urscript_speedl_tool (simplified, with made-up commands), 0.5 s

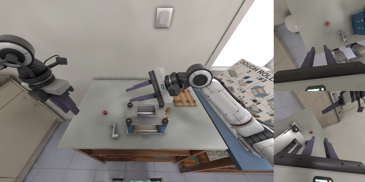R -26 307 274, -83 54 18, -32 -70 63, 38. L -290 349 219, 0 100 0, 98 0 -19, 37. Base. Head 0 46. Camera 526, 0 72 70, 100 0 0

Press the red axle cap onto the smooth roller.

right: speedl(in_tool([0.032, 0.015, 0.164, 0.31, -0.20, -1.54]), a=5)
right: rq_move(179)
left: speedl(in_tool([0.000, 0.000, 0.000, 0.00, 0.00, 0.00]), a=5)
left: rq_move(182)
set_base([0.000, 0.000, 0.000])
set_head([0.00, 0.00])
